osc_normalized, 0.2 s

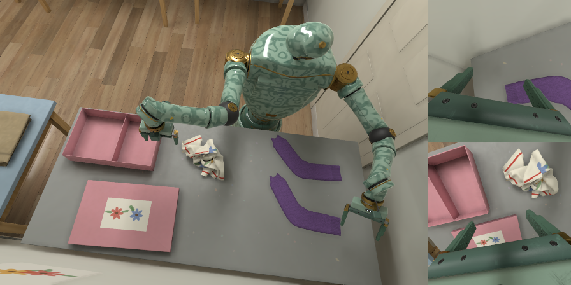R 510 -501 272, 0 0 -100, 0 100 0, 110. L 735 316 184, 66 6 -75, -37 -84 -39, 110. Base. Camera 888 -282 1112, -43 -1 -90, -13 99 5

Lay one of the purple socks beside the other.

[0.000, 0.000, 0.000, 0.000, 0.000, 0.000, -1.00, -0.102, 0.020, -0.138, -0.205, 0.235, 0.229, -1.00, 0.000, 0.000, 0.000]
